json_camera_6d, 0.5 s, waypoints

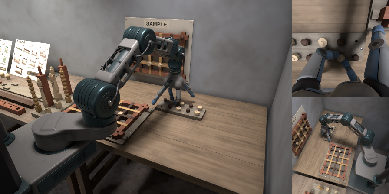R 150 18 1135, 3 88 48, -30 -45 84, 18, tips 0 -18 156, 115 0 145, 0 20 157, -114 0 146. Base. Camera 1410, -3 -87 -48
{"arm": {"position": [0.150, 0.018, 1.135], "rotation": [-0.954, 0.167, -0.247, -0.297, -0.453, 0.840], "gripper": 0.018, "thumb": [0.000, -0.018, 0.156], "index": [0.115, 0.000, 0.145], "middle": [0.000, 0.020, 0.157], "ring": [-0.114, 0.000, 0.146]}, "base": [0.000, 0.000, 0.000]}

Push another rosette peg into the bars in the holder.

{"arm": {"position": [0.138, -0.007, 1.121], "rotation": [-0.954, 0.168, -0.247, -0.297, -0.453, 0.840], "gripper": 0.004, "thumb": [0.000, -0.007, 0.151], "index": [0.102, 0.000, 0.154], "middle": [0.000, 0.001, 0.146], "ring": [-0.101, 0.000, 0.154]}, "base": [0.000, 0.000, 0.000]}
